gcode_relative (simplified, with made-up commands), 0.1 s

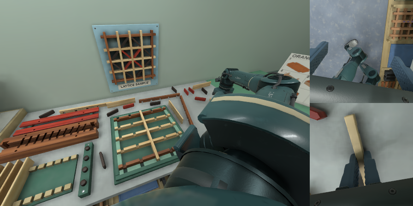R 150 -783 19, 1 0 -100, -51 -86 0, 11. L 309 387 147, 0 0 -100, 72 -69 0, 110. Base. Head -50 38. Camera 85 -66 490, 51 -60 -62, -77 -64 0

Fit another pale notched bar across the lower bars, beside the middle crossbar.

T1 G91 G1 X0.2 Y-0.1 Z5.7 A0.0 B0.0 C0.0 S0.0
